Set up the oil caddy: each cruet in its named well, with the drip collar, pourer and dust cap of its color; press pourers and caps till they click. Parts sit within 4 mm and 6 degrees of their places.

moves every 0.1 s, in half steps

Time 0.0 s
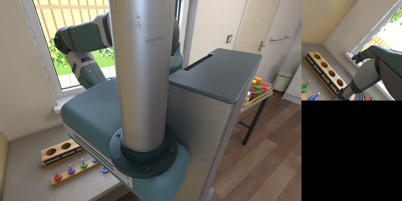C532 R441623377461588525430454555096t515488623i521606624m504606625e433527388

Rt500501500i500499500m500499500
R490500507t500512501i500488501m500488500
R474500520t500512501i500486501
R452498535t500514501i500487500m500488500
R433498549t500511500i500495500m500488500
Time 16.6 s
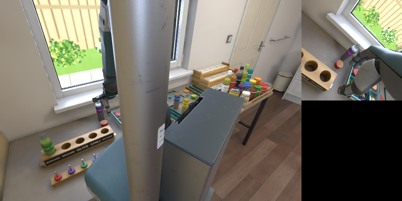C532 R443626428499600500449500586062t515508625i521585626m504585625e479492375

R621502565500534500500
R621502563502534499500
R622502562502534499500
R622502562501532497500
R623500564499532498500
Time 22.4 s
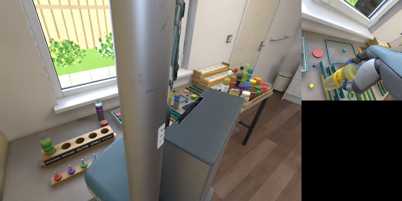C532 R529621477500600500522500598038t516521624i521575625m504574625e515502393

R378500442500478500500
R377502445500478500500
R377502445498476501500
R377500445498474501500t500522494
R376500443498474501500
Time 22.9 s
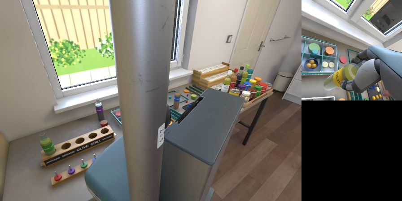C532 R498621460501600500500500600038t515521624i521575625m504574625e503495385

R375500441499472503500
R375502441498470501500
R376500443498470501500
R376500443499468503500
R373500442501468502500
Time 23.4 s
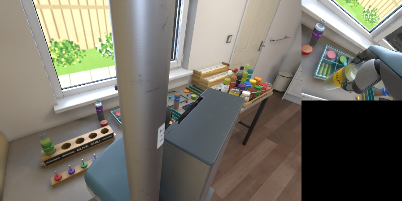C532 R468621444501600500472500596038t514521624i521574625m504574625e491491378

R374502440499466503500
R372500441498466501500
R375500441498466501500
R374500440501466502500
R373500438501466502500
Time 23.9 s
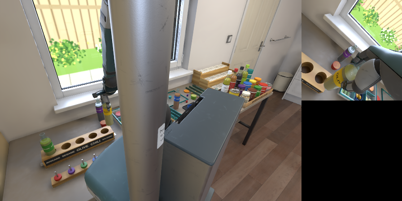C532 R436622428500600500443500582038t514521624i521574625m504574625e480491373

R373500438498466501500
R374500440498468501500
R376506439499470503500t503522495i500484497
R383514440499472503500
R406528450500478500500
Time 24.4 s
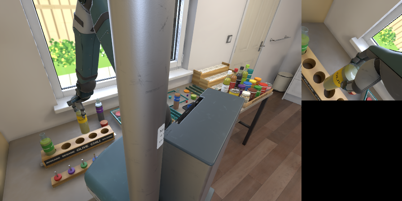C532 R407624412500600500423500564038t515520624i521574625m504573625e467494369

R431538465500484500500
R459536480
R481528489501496502500
R495514494
hold
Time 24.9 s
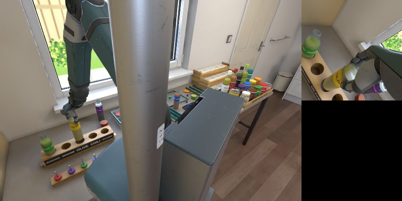C532 R400631409500600500419500559038t515520624i521574625m504573625e458500371

hold
hold
R499506498
R499512498
R499514498
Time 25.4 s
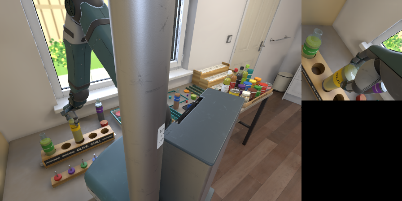C532 R399633408500600500419500559038t515520624i521574625m504573625e457501371

R500512500
R500514500
R500522500
R500534500
R500542500
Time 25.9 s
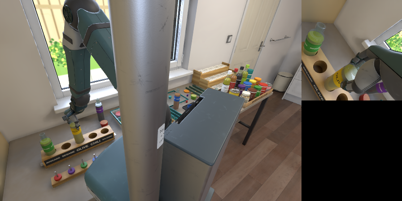C532 R399640408500600500419500559038t515520624i521574625m504573625e453505374

R500544500
R502542499
R502532499
R500520500
hold
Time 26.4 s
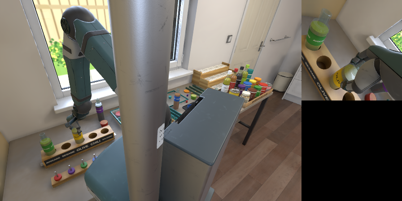C532 R399649408500600500419500559038t515520624i521574625m504573625e448513378

R500500500
hold
hold
Rt501512498i499492499m500496500
Rt499500500i500499500m500499500
R500496500t500498500i500502500m500502500
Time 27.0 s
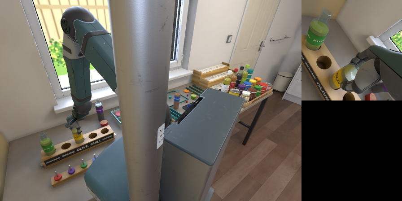C532 R399649408500600500419500559040t515519624i521575626m504574625e447513378

R500492500t500496500i500504500m500504500
R502476499t500493500i500508500m500509500
R502456499t500492500m500507500
R502432499t500496500i500504500m500504500
R511416504500504500500
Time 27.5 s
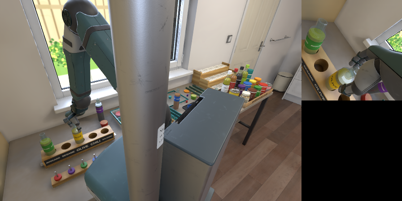C532 R399640408500600500419500559057t515510625i521583626m504582625e453506374

R549426518498512501500
R588452534499520498500
R611482543499526498500t500501500
R619504546500528500500
R622516549500530500500
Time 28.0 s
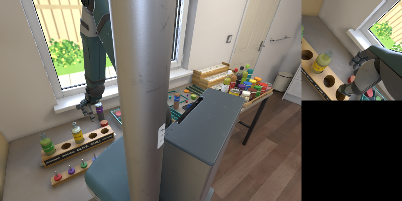C532 R421629417499600500432500573056t515511624i521583626m504582625e468496373

R625518550501532497500
R628520551501530497500
R627520549504528496500
R627520549505526493500
R627518549507522492500
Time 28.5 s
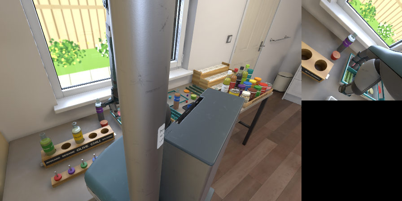C532 R453634430502600502454499589056t515511624i521583626m504582625e480497383

R629520548510518488500
R629520548510514484500
R626518547509512482500
R628520546511510481500
R626520547510508479500
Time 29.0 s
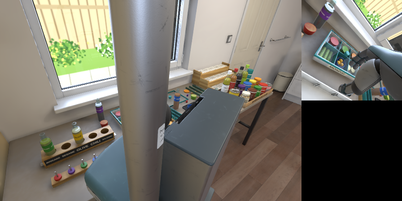C532 R485639444515598510465496594056t515511624i521583626m504582625e494501393

R626520547509506478500
R626520547506504477500
R625520545505504478500
R626520547505504478500
R625520545505504478500
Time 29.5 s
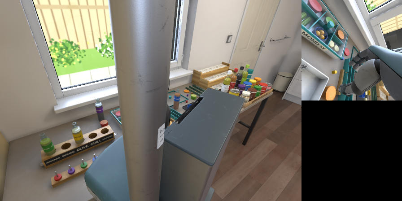C532 R517643457534593514469497595056t515511624i521583626m504582625e509509401

R625520545504506480500
R625520545500506482500
R625520545499508485500
R623520546501510488500
R623520546501514493500
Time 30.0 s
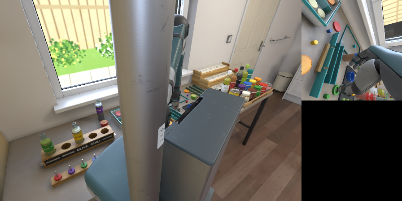C532 R550648471548587512476500597056t515511624i521583626m504582625e524519406

R623524546501516497500
R615538543501516497500
R601556537501512497500
R571566525500508500500
R541566515500506500500
